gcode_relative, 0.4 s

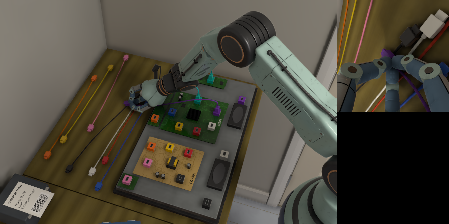R 640 -269 841, 71 3 -71, -71 9 -70, 0, tips 0 -9 146, 7 2 147, -7 3 147. Base. Camera 223 588 1907, 21 -61 -76, -95 -33 0

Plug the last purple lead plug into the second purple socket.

G91 G1 X-0.5 Y0.0 Z23.6 A0.0 B0.0 C0.0 S0.6
